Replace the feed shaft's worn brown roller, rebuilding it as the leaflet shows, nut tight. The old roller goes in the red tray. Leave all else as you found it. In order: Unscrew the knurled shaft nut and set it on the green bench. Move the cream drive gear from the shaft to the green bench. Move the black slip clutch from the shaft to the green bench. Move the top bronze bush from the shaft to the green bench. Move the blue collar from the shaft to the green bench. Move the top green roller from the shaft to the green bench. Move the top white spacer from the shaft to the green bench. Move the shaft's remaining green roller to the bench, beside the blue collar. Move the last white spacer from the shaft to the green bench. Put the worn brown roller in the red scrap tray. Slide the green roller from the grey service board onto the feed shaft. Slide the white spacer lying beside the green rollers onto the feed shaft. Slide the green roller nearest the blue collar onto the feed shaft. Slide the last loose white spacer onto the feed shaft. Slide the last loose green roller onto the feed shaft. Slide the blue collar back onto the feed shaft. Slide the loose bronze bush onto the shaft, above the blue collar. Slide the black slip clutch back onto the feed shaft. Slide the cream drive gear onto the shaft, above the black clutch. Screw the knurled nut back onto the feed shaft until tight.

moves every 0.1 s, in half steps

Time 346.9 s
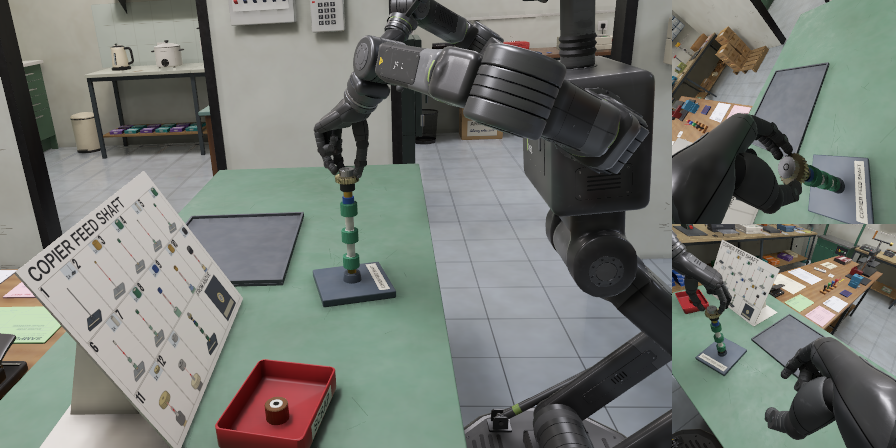C521 R527555596513591460405500469026t515518624i515575625m506544574r490540566l479539559e598542673 L501579518500600499569499428035t515478624i524429625m506428625r490459564l478460556e550534429

Li500499500l500500502
Lr500501501
L500498498r500501501
L501498496502494500500
L501498496502482500500l501501501
L502498498502472500500
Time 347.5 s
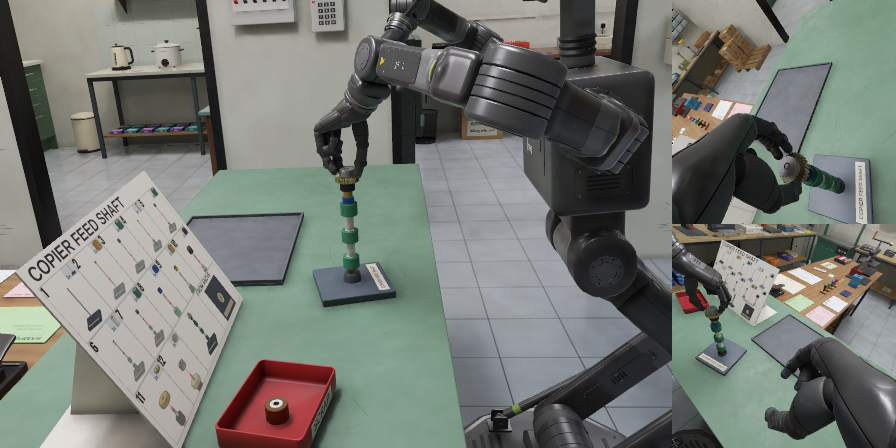C521 R527555596513591460405500469026t515518624i515575625m506544574r490540566l479539559e598542673 L501579518500600500572500431035t515478624i524428625m506428625r490460566l478460559e550534429

L502498500500468500500
L500498500500472500500e502478511
hold
hold
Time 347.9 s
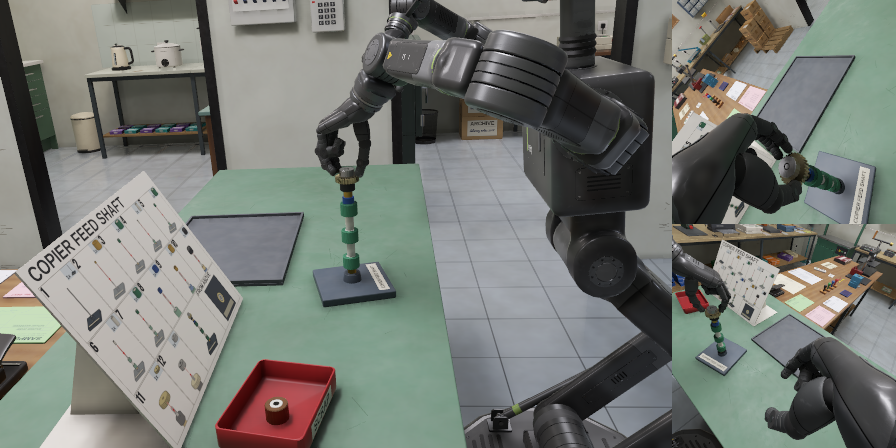C521 R528555597513591460405500469026t515518624i515575625m506544574r490540566l479539559e598542673 L501579518500600500583500445035t515478624i524428625m506428625r490460566l479461559e551531430

L502498498
hold
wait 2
Lt500496500i500504500m500504500
Lt500490500i500510500m500510500
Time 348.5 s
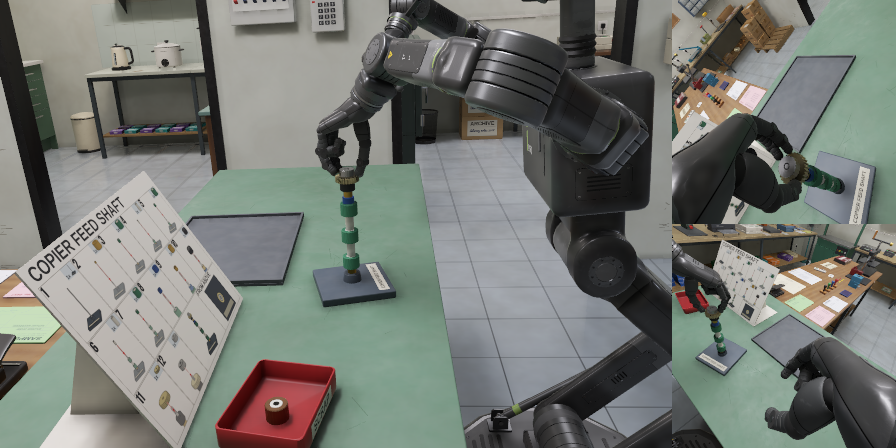C521 R527555596513591460405500469026t515518624i515575625m506544574r490540566l479539559e598542673 L501579518500600500583500445033t515477624i524429625m506429625r490460566l479461559e551530430

Lt500497500i500501500m500501500
Lt501487497i499506499m500505498r500499498l500500498
Lt502477492i498510497m500510496r500500497
Lt503470488i498515495m500514494l501500497
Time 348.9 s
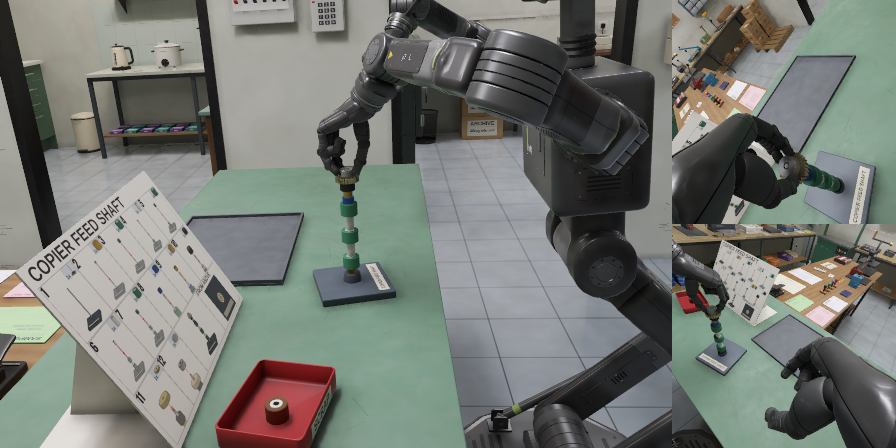C521 R528555596513591460405500469026t515518624i515575625m506544574r490540566l479539559e598542673 L501579518500600500583500445020t516470624i524434625m506435624r490460564l479461558e551531430

Lr500500497
Lt503471488i498515495m499514495r500500497l501499497
Lr500500497
Lr500500497l500500498
Lr500499497l500500498
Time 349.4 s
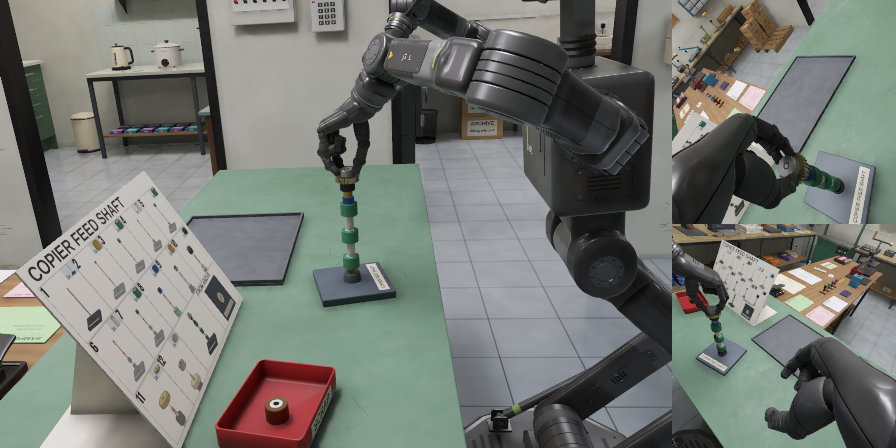C521 R528555596513591460405500469026t515518624i515575625m506544574r490540566l479539559e598542673 L501579518500600500583500445019t515469624i524435625m505436624r490460561l479460554e551531430

hold
hold
Lr500499498l500499499
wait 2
L500498500500504500500r500499499l500499499
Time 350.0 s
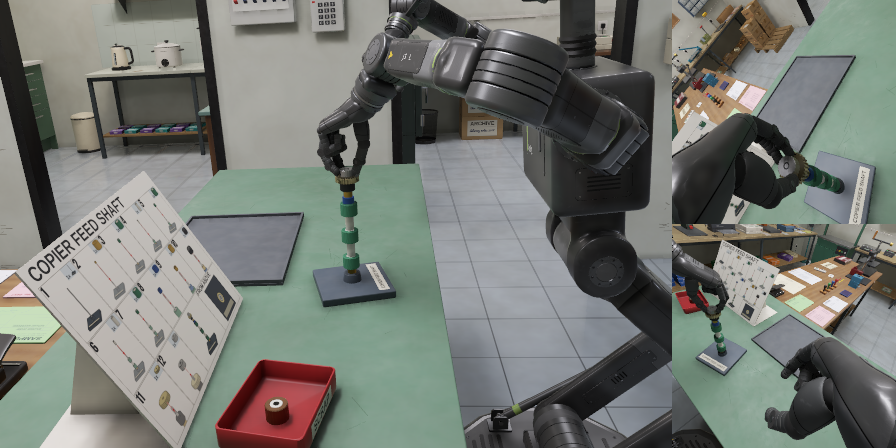C521 R528555596513591460405500469026t515518624i515575625m506544574r490540566l479539559e598542673 L501579518500600500583500445019t515469624i524435625m505436624r490458557l478459552e551531430

L500498500500512500500
L500498500500518500500
L500498500500522500500
L502498500500524500500
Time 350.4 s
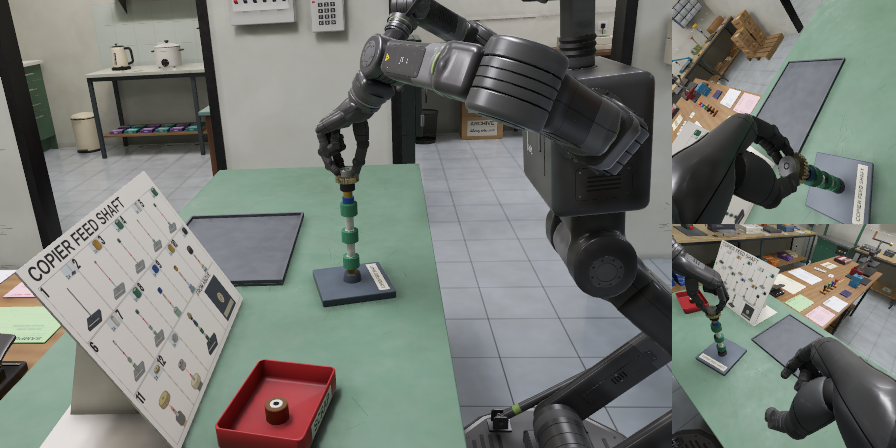C521 R528555596513591460405500469026t515518624i515575625m506544574r490540566l479539559e598542673 L501579518500600500577500436019t517469624i524435625m505436624r490458556l478458551e551532429

L502498500500524500500
L502498500500524500500
L502498500500524500500
L504498501500522500500t498471488m501511495r499499499
